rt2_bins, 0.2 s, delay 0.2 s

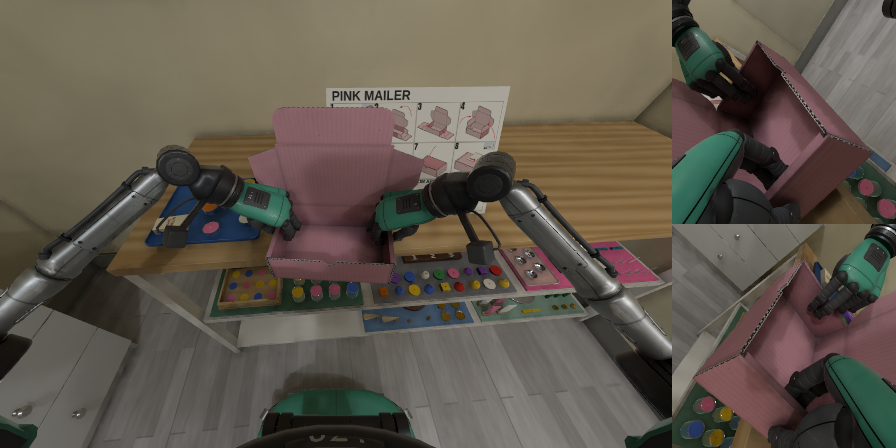R 430 -109 65, 25 -4 -97, 10 100 -1, 4, tips 15 39 124, 23 59 124, 5 59 125, -10 43 56, -22 42 51. L 444 119 64, 27 -3 -96, 10 100 -1, 4, tips 15 -38 124, 23 -58 124, 7 -57 125, -10 -43 55, -22 -42 50. Base. Head 0 41. Camera 139 1 440, 66 0 -75, 0 -100 0

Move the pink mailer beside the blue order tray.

0 128 128 128 128 128 128 255 128 128 128 128 128 128 128 128 128 128 128 128 128 128 128 128 128 128 128 128 128 255 128 128 128 128 128 128 128 128 128 128 128 128 128 128 128 129 142 127 128 128
